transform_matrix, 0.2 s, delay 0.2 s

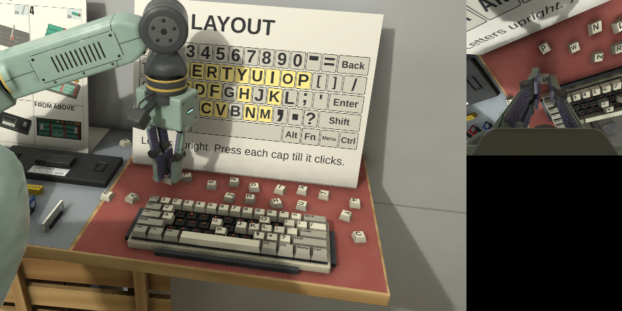R 593 -255 46, 0 0 -100, -53 -84 0, 14. Camera -89 -306 474, 86 -7 -50, -6 -100 4
matrix: 0.845 -0.535 0.002 0.593 -0.535 -0.845 0.001 -0.255 0.001 -0.002 -1.000 0.046; gripper: 0.014

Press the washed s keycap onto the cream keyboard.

matrix: 0.993 -0.120 0.002 0.569 -0.120 -0.993 0.002 -0.260 0.002 -0.002 -1.000 0.070; gripper: 0.000
